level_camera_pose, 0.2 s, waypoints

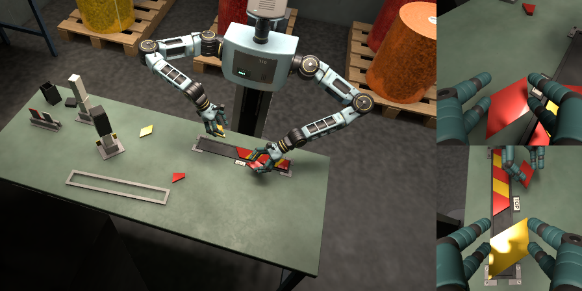R 65 1110 918, 54 82 -17, -31 0 -95, 44, tips 19 -30 131, 19 30 131, -19 32 131, -19 -32 131. L 232 1223 806, -75 62 -24, -31 0 95, 45, tips 19 31 131, 19 -30 131, -19 -32 131, -19 32 131. Base. Camera 1297, 4 80 59, 100 -5 0
R516778480554582483469500405044t500500500i500500500m500500500r500500500 L558806452425562476469500595045t500500500i500500500m500500500r500500500 B500500500

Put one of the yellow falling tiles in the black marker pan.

R534806479555582483471500404045m500461485r500539485 L558806452425561476470500595045m500540485r500461485 B500501500
